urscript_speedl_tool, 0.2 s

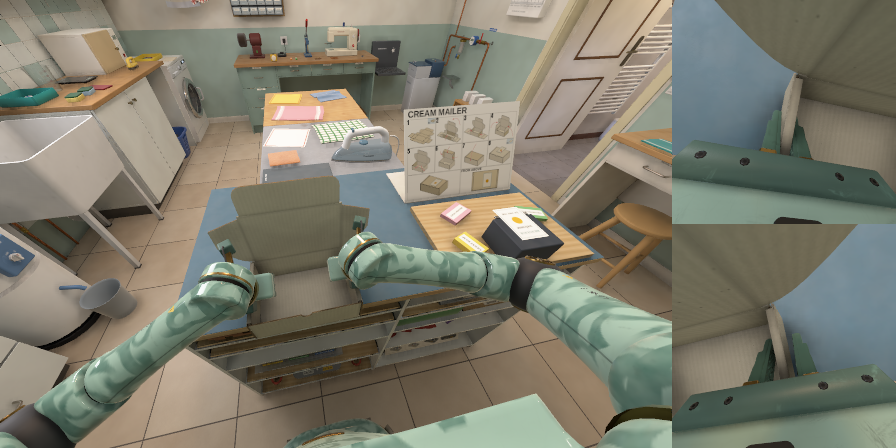R 31 485 315, -9 87 49, 98 0 19, 24. L -191 494 265, -11 87 49, 98 1 20, 9. Base. Head -12 46. Camera 523, 0 72 70, 100 0 0

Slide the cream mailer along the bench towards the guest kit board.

speedl(in_tool([0.124, 0.018, -0.175, -0.06, -0.04, 0.10]), a=5) # right
rq_move(198) # right
speedl(in_tool([0.000, -0.001, -0.007, 0.00, 0.00, 0.00]), a=5) # left
rq_move(240) # left
set_base([0.000, 0.000, 0.00])
set_head([0.00, 0.00])
